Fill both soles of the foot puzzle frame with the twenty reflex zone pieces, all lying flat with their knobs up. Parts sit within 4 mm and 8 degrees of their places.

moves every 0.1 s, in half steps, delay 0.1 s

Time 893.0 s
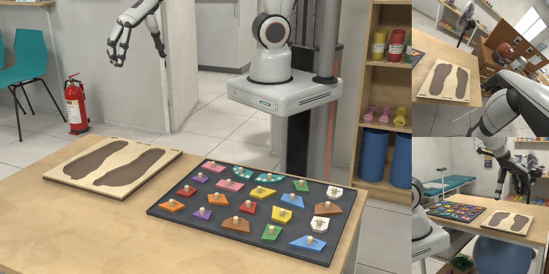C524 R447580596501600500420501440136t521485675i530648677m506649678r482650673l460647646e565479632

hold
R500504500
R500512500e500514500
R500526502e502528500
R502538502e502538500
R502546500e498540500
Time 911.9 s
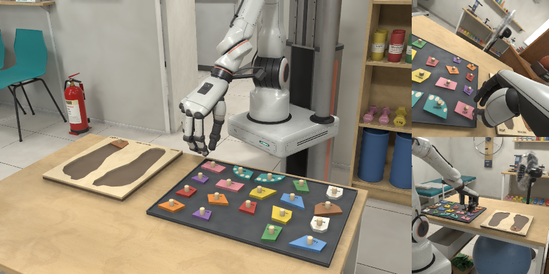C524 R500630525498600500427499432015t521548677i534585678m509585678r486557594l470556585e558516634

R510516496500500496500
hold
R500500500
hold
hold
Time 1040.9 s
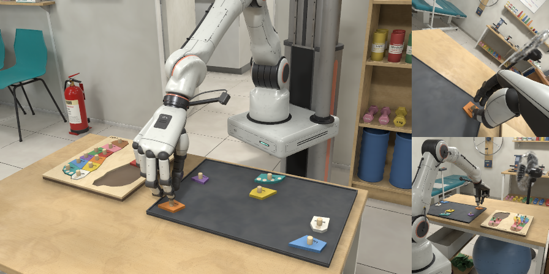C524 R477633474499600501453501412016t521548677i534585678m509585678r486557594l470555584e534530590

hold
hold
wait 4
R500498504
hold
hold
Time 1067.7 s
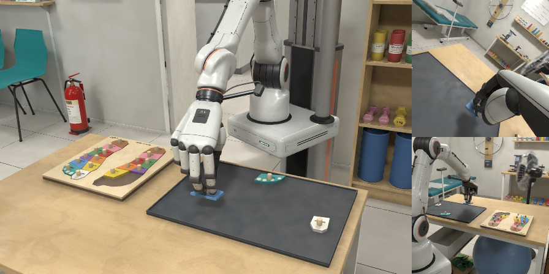C524 R497629473500600499466499406002t522555676i534578678m508578677r486558588l470557580e542526594

R416498564
R412496564500496502500
R414498564502494502500
R414500564502494500500
R412500566500496500500
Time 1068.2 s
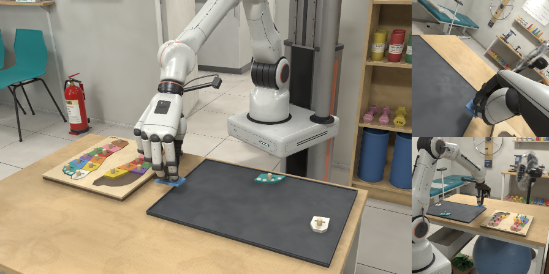C524 R474629490500600500471500404002t522555676i534578678m508578677r486558588l470557580e535524600

R414500564500496502500
R416498564502496502500
R424500558502496500500
R430506552500496500500
R446518542500496500500
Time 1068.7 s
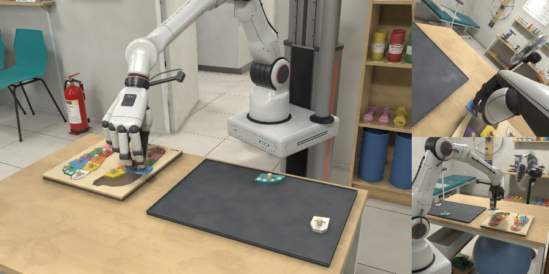C524 R451630506500600499476499403002t522555676i534578678m508578677r486558588l470557580e527526603

R462524530
R478526518
R492520508502500502500
R498510504
hold
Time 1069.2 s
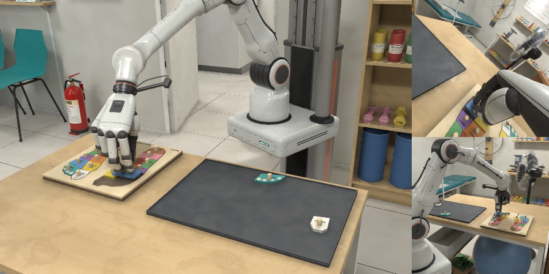C524 R444636512500600500477500403002t522555676i534578678m508578677r486558588l470557580e521529603

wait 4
R502498502
hold
R502498500
hold
hold
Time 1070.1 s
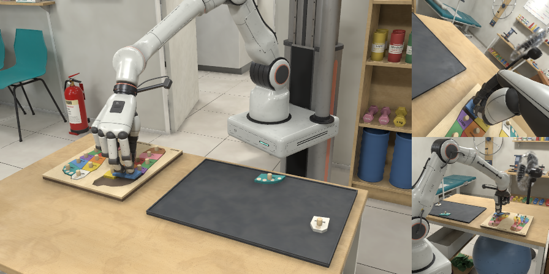C524 R444636512500600500477500403002t522555676i534578678m508578677r486558588l470557580e521529603

hold
R500500506490492498500
R500502510484486496500
R498506508488490496500
R502510504i500498499r500500499l500500499
R506510506498500500500t500501500i500500499m500501500r500500501l500499500
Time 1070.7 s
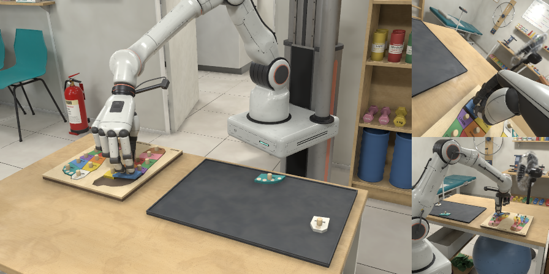C524 R444637512502600493484493402002t522555676i534578678m508578677r486558588l470557580e519529604

R508506510500502500500t500497500i500503499m501503500r500500503l500500502
R506500506500502500500t500495500i500505500m501505500r500498504l500500502
Rt500494500i500505500r500500503l500500502
Rt500497501r500500503l500500502
R500498502i500501500
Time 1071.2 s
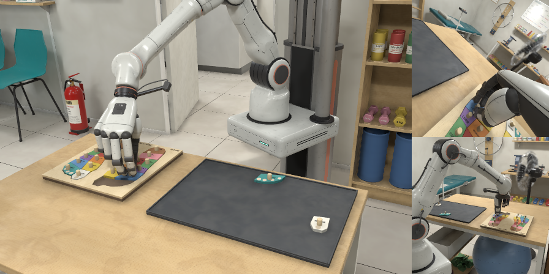C524 R445638513502600492483493402011t521551676i534582678m509583677r486557592l469556582e519529604

R500496502l501500502
R500488502l501499501
R504476502t500498499i500501500m500502500l501499501
R516464500500502500500
R534460498
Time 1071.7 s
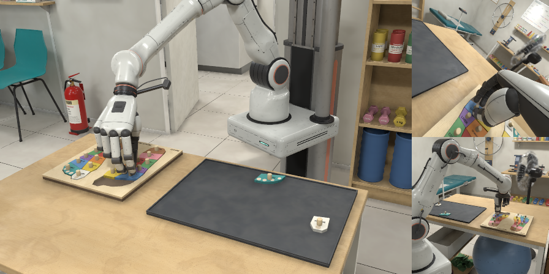C524 R445636513502600492483493402013t521549677i534584678m509584677r486557594l470556584e520528605

R560468494502504500500
R580480492502506500500
R596490490502506500500
R600496492502506500500
R602498490504506500500
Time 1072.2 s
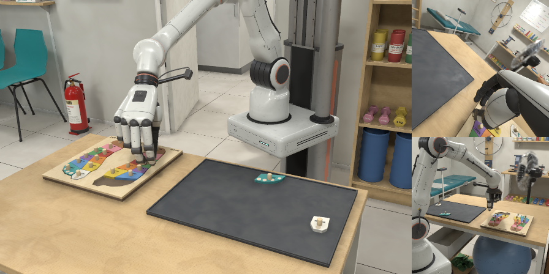C524 R462629511501600493478493403016t521547676i534585678m509585678r486557594l470555584e533522610

R602498490504506500500
R604498490502504500500
R602498490502504500500
R602498490502506498500
R602498490502506498500
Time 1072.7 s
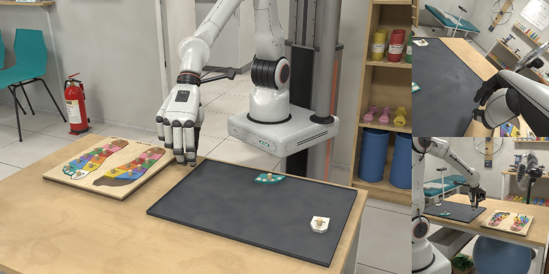C524 R490629508500600496473496404016t521547676i534585678m509585678r486557594l470555584e548518618

R600498492502504498500
R600496490502504498500
R598498490502506498500
R592498492502506498500
R588500492502506498500
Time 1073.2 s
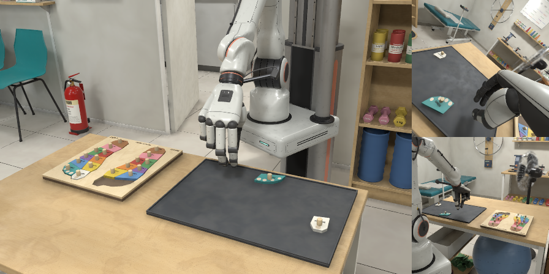C524 R517629506499600498468497405016t521547676i534585678m509585678r486557594l470555584e555516625

R584504492502506498500
R572508492502506498500
R558514494502504498500
R538520498
R520520500
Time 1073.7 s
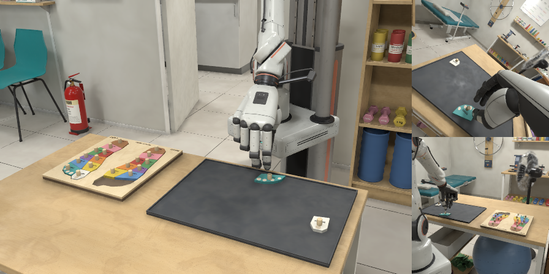C524 R538631503499600500462499407016t521547676i534585678m509585678r486557594l470555584e556516626

R506514502
hold
R500500502
hold
hold
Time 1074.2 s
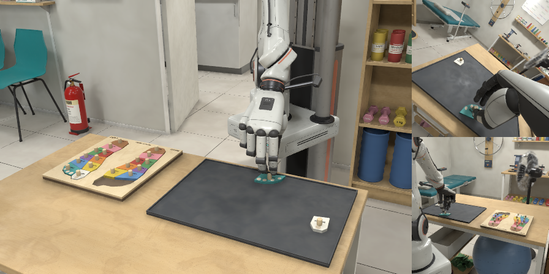C524 R541634503500600500462500407016t521547676i534585678m509585678r486557594l470555584e556516624

R498506502
R498520502
R500524502t500504500i500496500m500496500
R500520502
R500510502i500495500m500495500
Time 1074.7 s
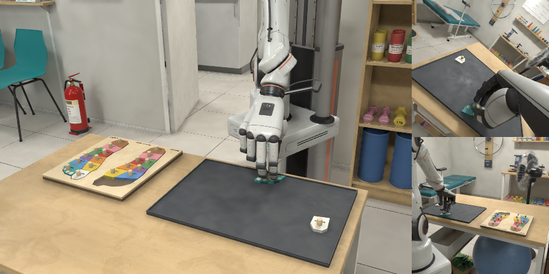C524 R541639503500600500463500407012t521549676i534583678m509583678r486557594l470555584e556517621

Rt500503500i500495500m500495500
Rt500503500i500495500m500495500
Ri500495500m500495500
R498490502t500499500i499500500m499500500
R496480502t500502499i499500499m499500499r500500498l500500498
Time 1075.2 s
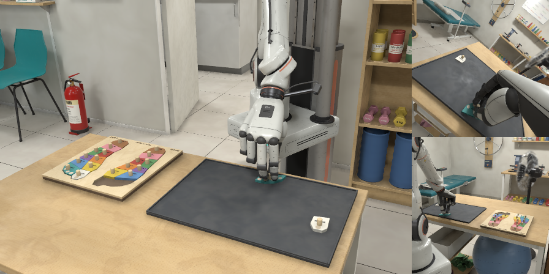C524 R541639503500600500463500407003t522552676i534576678m509577678r486557594l470555584e556517621

R486466500r500500496l500501497
R474454500t500504500i500498500m500498500r500500496l500500497
R448458502500498500500t500503500r500501496l500501497
R420472502
R400484500500498500500m500498499
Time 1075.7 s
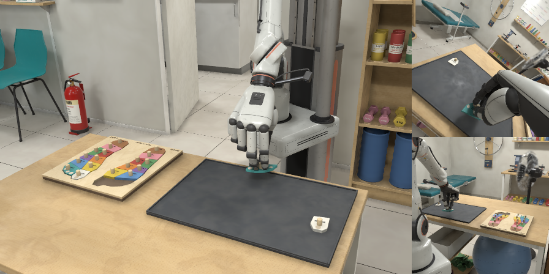C524 R532630503500600500463499407002t521553677i534576678m509577678r486558589l469556580e556516625

R392494502l501500499
R390496502500498502500r500500499
R388498502500498502500
R388498502500498502500
R390500504500498502500
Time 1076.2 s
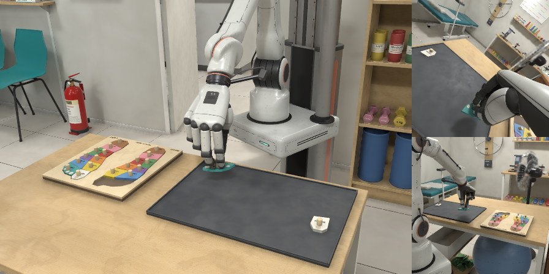C524 R503629503501600500465500406002t521553677i534576678m509577678r486558588l470557579e551517619

R390500504
R390498504498498502500
R390498502
R390498502500498504500
R394500502
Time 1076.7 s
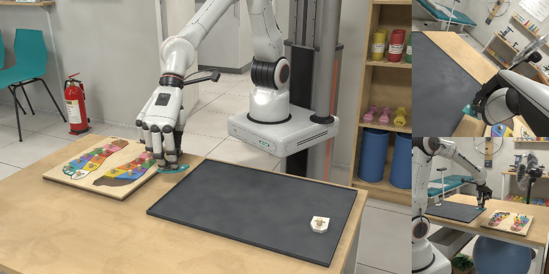C524 R473629503501600500467500406002t521553677i534576678m509577678r486558588l470557579e539521609

R392498504500498502500
R398500504
R410504502498498502500
R426514502
R444522502
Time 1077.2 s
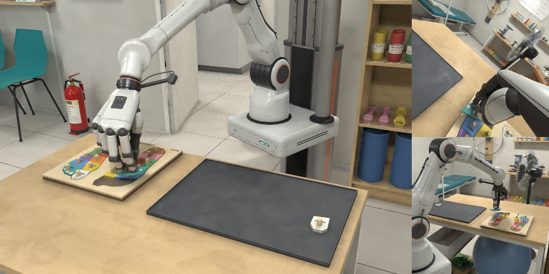C524 R445630503501600500470501405002t521553677i534576678m509577678r486558588l470557579e524528601

R468524502498500502500
R486522500
R496514500
hold
hold
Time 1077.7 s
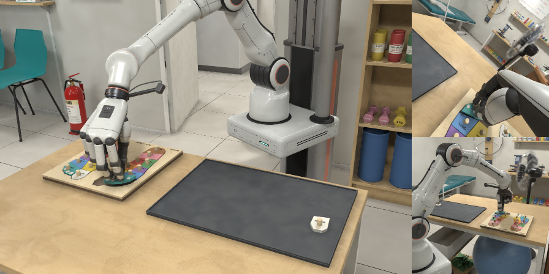C524 R438636503500600500470500405002t521553677i534576678m509577678r486558588l470557579e517533598

hold
R502498500500500506500
R504500500500502508500
R506506500500502506500
R502510502t499502499m500499499
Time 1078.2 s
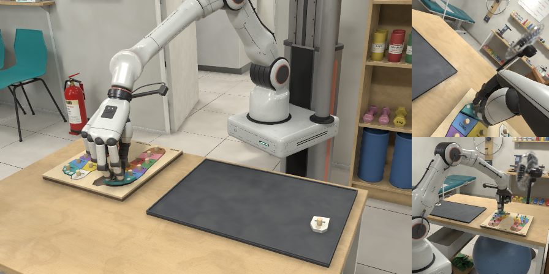C524 R439636503496600500469499405002t521553677i534576678m509577678r486558588l470557579e518532598

R502510502t500501500i500499500m500499500
R504506502500502500500t500499500i500501500m500501500
Rt500499500i500502500m500501500
Rt500498500i500503500m500502500
Rt500497500i500503500m500503500
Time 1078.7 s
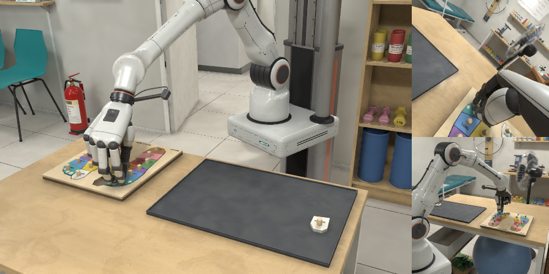C524 R439639503496600500468499405005t521552677i534578678m509578678r486558588l470557579e519532598

Rt500496500i500504500m500504500
Rt500498500i500505500m500504500r500500502l500499502
Rm500503500r500500503
R500488500t500501500l500499503
R502476500t500499500i500502500m500502500r499500503l500500503
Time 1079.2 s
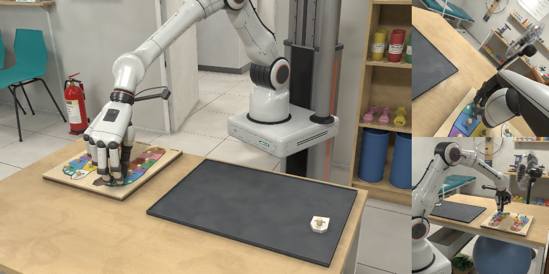C524 R439638503496600500468499405014t521549677i534584678m509583678r486557590l470556581e519532598

R514464496498502500500r499500503
R530462490r500500503l501500502
R554468480
R576478470
R590488464502500498500
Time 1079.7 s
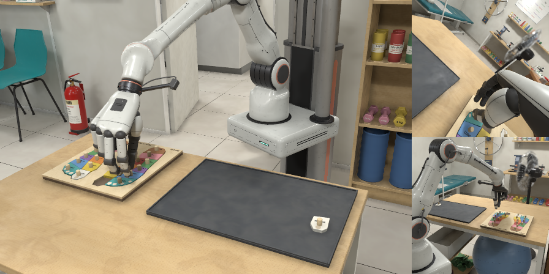C524 R448630499496600499467498406016t521548677i534585678m509585678r486557594l470556584e524529600

R594494460
R594498460500500498500
R596498460
R596498462
R596498462
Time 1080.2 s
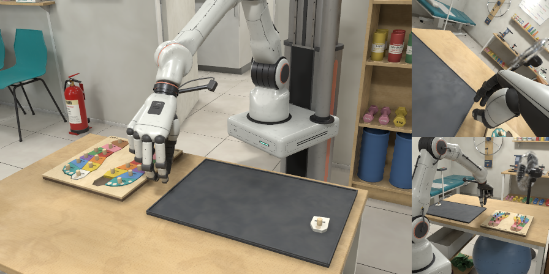C524 R474629488496600500467499406016t521548677i534585678m509585678r486557594l470556584e534525599

R596498462500500498500
R596498460
R596496460
R596498462498500496500
R596498462
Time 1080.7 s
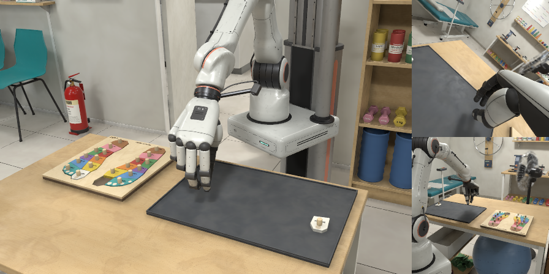C524 R500629476497600500467499406016t521548677i534585678m509585678r486557594l470556584e543524597

R596498462
R598496462
R596498462500500498500
R598498460
R596498460
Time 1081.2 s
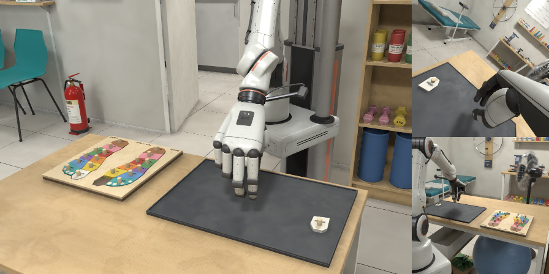C524 R526630465498600500466500406016t521548677i534585678m509585678r486557594l470556584e550525593

R596496462
R594498464498500498500
R588500464
R580504468500500498500
R566508474
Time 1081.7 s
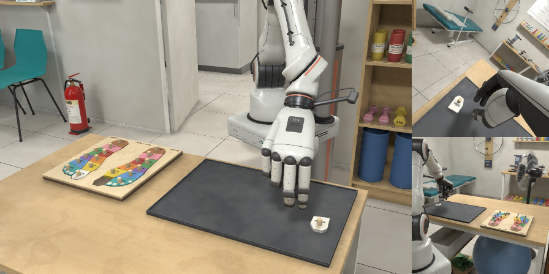C524 R551630454498600500466499406016t521548677i534585678m509585678r486557594l470556584e557529585

R550512482
R530516490498500498500
R514518494
R506512500
hold
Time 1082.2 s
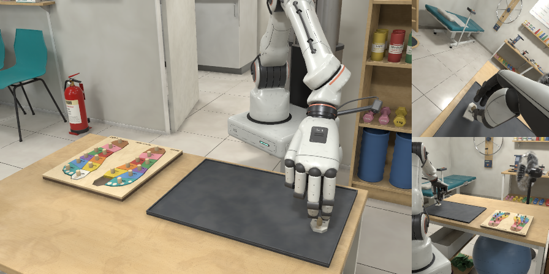C524 R561634450499600500465500406016t521548677i534585678m509585678r486557594l470556584e561533580

R500496502
hold
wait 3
R498498504
hold
hold
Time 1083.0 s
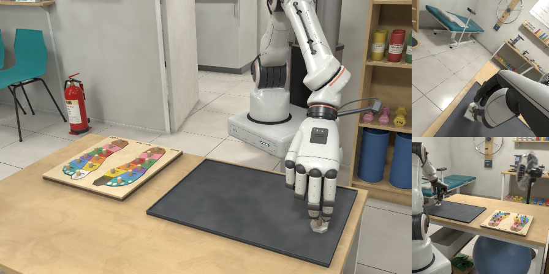C524 R561634450499600500466500406016t521548677i534585678m509585678r486557594l470556584e561532580

hold
R500510500
R500522500t500504500i500496500m500497500
R500524502t500506500i500494500m500495500
R500516504i500494500m500495500
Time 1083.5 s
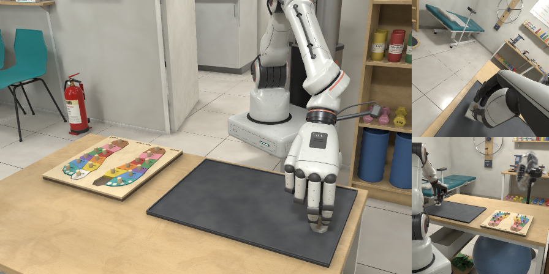C524 R561638450500600500466500406013t521550677i534583679m509583678r486557594l470556584e561533579

R500508504t500505500i500493500m500495500
R500502502t500505500i500493500m500495500
Rt500502500m500498500
R500496502t501503499i499498499m500499499r500500499l500500499
R500488502t501504498r500500496l500500497
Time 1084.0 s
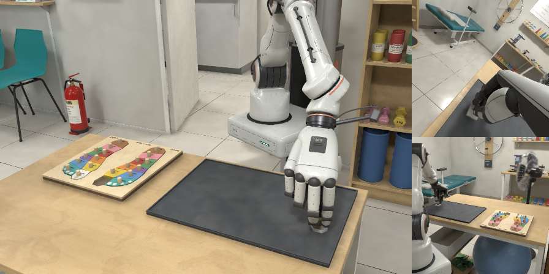C524 R561639450499600500466500406001t521554677i534575679m509578679r486557594l470556584e561534578

R496474504i499500499
R484460508t500503499r500500496l500501497
R470456514
R444464524500502498500
R422474534r499501499l501500499
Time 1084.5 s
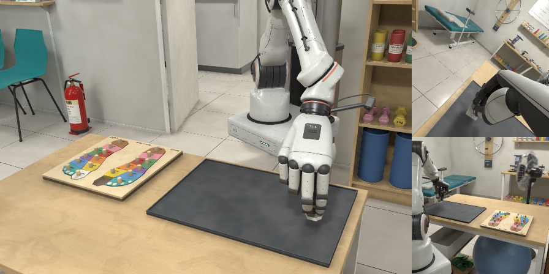C524 R556631452499600499466499406002t521555677i534577679m509578678r486557589l469556580e560531581

R408486540500504500500
R402494542
R400498542502504500500
R400498542
R400498542500502502500
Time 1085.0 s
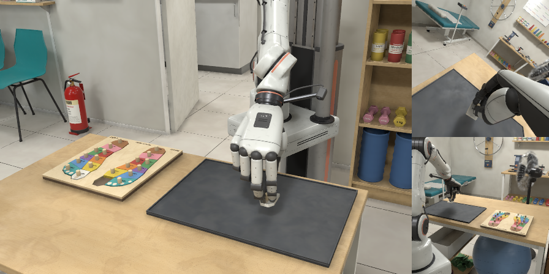C524 R531629463500600500463500407002t521555677i534577679m509578678r486558588l470556579e552526590

R398498542500504502500
R402498542
R402498542502504502500
R402498542
R402498542500504500500
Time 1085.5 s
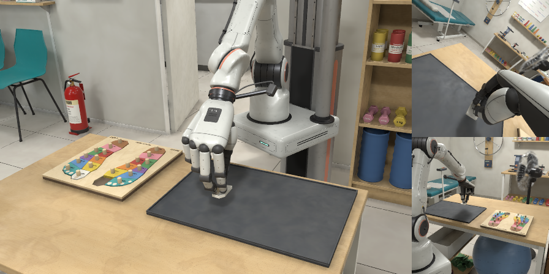C524 R503629474500600500460500408002t521555677i534577679m509578678r486558588l470556579e545524595

R400498544
R400498544500504502500
R400498542
R400498542500504502500
R400498544
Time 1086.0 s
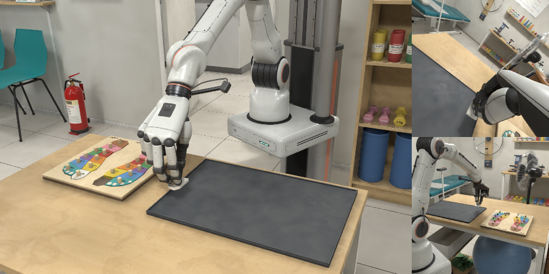C524 R476629485500600500458500409002t521555677i534577679m509578678r486558588l470556579e537525598

R402496544500504502500
R402498544
R402498542500504502500
R402498542
R402498542500504502500
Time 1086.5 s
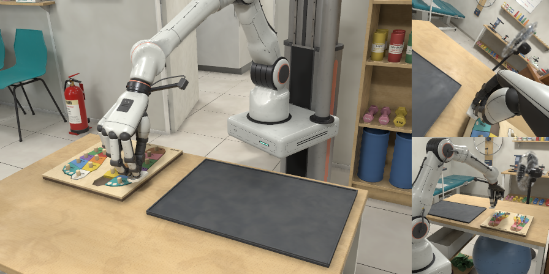C524 R449629496500600500455500411002t521555677i534577679m509578678r486558588l470556579e527528598

R410502540
R420506536500504502500
R438514528
R456522520
R474526512
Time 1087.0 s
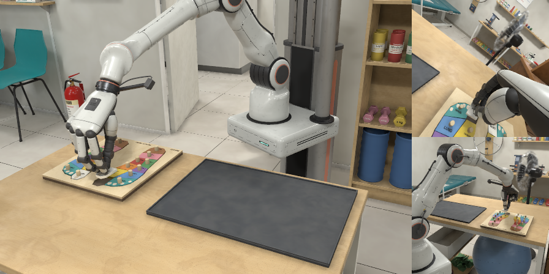C524 R428632505500600500453500412002t521555677i534577679m509578678r486558588l470556579e516534598

R490520506
R498510504
hold
R502498502
hold
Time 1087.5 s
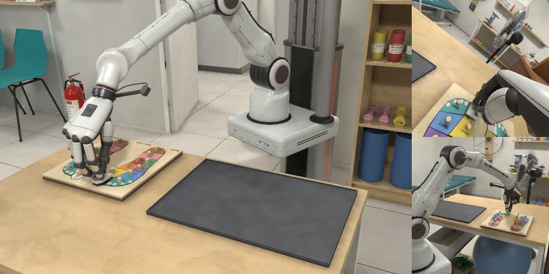C524 R425636506499600500453500412002t521555677i534577679m509578678r486558588l470556579e513536597

hold
hold
R502498500
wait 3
R502498502498494500500
R502500504496490502500
